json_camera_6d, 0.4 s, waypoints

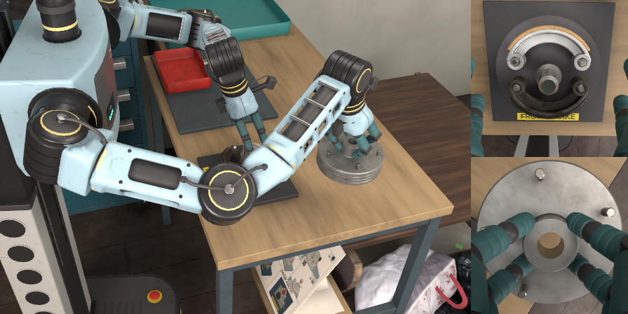R 243 -29 1095, 22 53 82, 76 44 -49, 23, tips 19 -18 130, 19 20 131, -19 20 130, -19 -19 130. L 33 -55 1215, 25 68 69, 31 62 -72, 112, tips 19 66 131, 19 -66 131, -19 -66 131, -19 66 131. Base. Camera 887, 2 -76 -65
{"right": {"position": [0.243, -0.029, 1.095], "rotation": [0.614, -0.727, 0.306, 0.758, 0.435, -0.486], "gripper": 0.023, "thumb": [0.019, -0.018, 0.130], "index": [0.019, 0.020, 0.131], "middle": [-0.019, 0.020, 0.130], "ring": [-0.019, -0.019, 0.130]}, "left": {"position": [0.033, -0.055, 1.215], "rotation": [0.918, -0.393, 0.053, 0.307, 0.618, -0.724], "gripper": 0.112, "thumb": [0.019, 0.066, 0.131], "index": [0.019, -0.066, 0.131], "middle": [-0.019, -0.066, 0.131], "ring": [-0.019, 0.066, 0.131]}, "base": [0.000, 0.000, 0.000]}

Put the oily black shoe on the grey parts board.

{"right": {"position": [0.242, -0.031, 1.093], "rotation": [0.614, -0.728, 0.305, 0.758, 0.435, -0.487], "gripper": 0.008, "thumb": [0.018, 0.008, 0.117], "index": [0.020, -0.022, 0.103], "middle": [-0.018, -0.019, 0.106], "ring": [-0.018, 0.018, 0.108]}, "left": {"position": [0.000, -0.002, 1.248], "rotation": [0.954, -0.186, 0.235, 0.299, 0.623, -0.722], "gripper": 0.112, "thumb": [0.019, 0.066, 0.131], "index": [0.019, -0.066, 0.131], "middle": [-0.019, -0.066, 0.131], "ring": [-0.019, 0.066, 0.131]}, "base": [0.000, 0.000, 0.000]}
